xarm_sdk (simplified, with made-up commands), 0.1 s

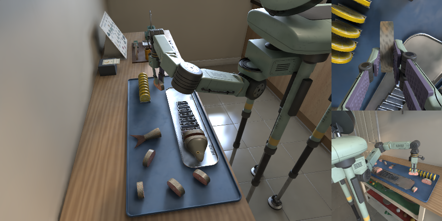R 623 -250 102, 0 0 -100, -91 -42 0, 19. Base. Camera 708 758 700, -9 -77 -63, -99 14 -2
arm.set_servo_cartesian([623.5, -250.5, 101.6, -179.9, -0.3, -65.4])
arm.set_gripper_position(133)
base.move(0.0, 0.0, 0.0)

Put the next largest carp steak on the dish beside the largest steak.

arm.set_servo_cartesian([612.6, -217.9, 121.9, -180.0, -0.3, -59.2])
arm.set_gripper_position(100)
